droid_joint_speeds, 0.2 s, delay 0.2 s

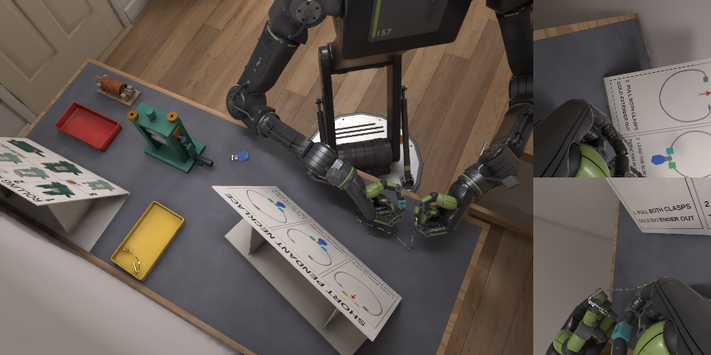R joints 11 37 -28 115 58 -37 99, 464 -55 959, 14 99 -1, 81 -12 -58, 6, tips 18 32 106, 18 61 108, 7 45 63, -10 43 56, -22 41 51. L joints 30 22 -39 99 65 -43 93, 504 -56 975, -5 -100 1, -79 5 61, 0, tips 17 -39 106, 19 -51 108, 7 -45 63, -10 -42 56, -22 -42 51. Torso joints 447. Base. Camera 778 -302 1871, -43 -7 -90, 10 99 -12

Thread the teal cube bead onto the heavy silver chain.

[0.10, -0.11, -0.06, -0.13, -0.02, -0.02, -0.02, 1.00, 0.000, 0.000, 0.000, 0.000, 0.000, 0.000, 0.000, 0.000, 0.000, 0.000, 0.000, 0.000, 0.000, 0.000, 0.000, 0.00, 0.00, 0.00, 0.01, -0.01, 0.00, 0.01, 1.00, 0.000, 0.000, 0.000, 0.000, 0.000, 0.000, 0.000, 0.000, 0.000, 0.000, 0.000, 0.000, 0.000, 0.000, 0.000, 0.000, 0.000, 0.000, 0.00]
